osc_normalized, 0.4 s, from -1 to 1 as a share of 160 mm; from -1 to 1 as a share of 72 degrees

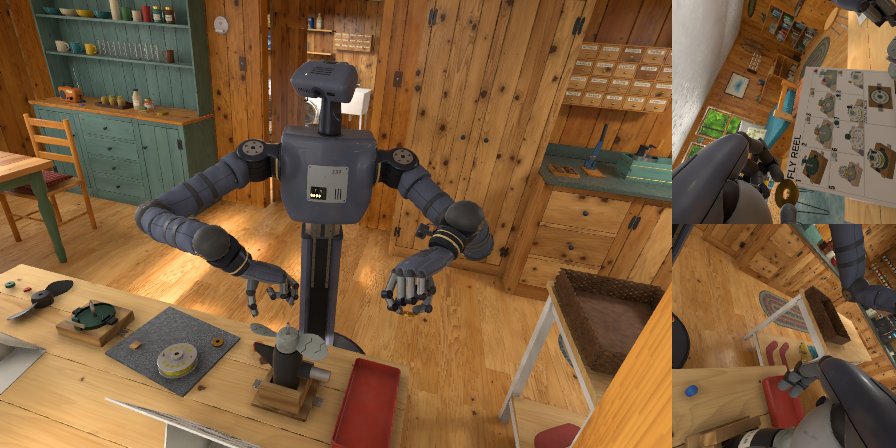R 477 -126 230, 15 16 -98, -45 89 8, 72, tips 15 3 125, 24 90 126, 6 90 125, -10 40 66, -21 39 59. L 655 140 362, 53 -8 -85, -29 92 -27, 13, tips 18 -27 107, 18 -66 108, 6 -44 67, -10 -42 59, -22 -40 54. Base. Camera 1160 -40 806, -89 6 -46, 4 100 7

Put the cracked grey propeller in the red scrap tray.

[0.273, 0.166, 0.096, 0.041, -0.032, 0.217, -0.50, 0.000, 0.000, 0.000, 0.000, 0.000, 0.000, 0.000, 0.000, 0.000, 0.000, 0.000, 0.000, 0.000, 0.000, 0.000, 0.002, 0.002, 0.001, 0.000, 0.000, 0.000, 1.00, 0.000, 0.000, 0.000, 0.000, 0.000, 0.000, 0.000, 0.000, 0.000, 0.000, 0.000, 0.000, 0.004, -0.006, -0.006, 0.000, 0.000, 0.000]
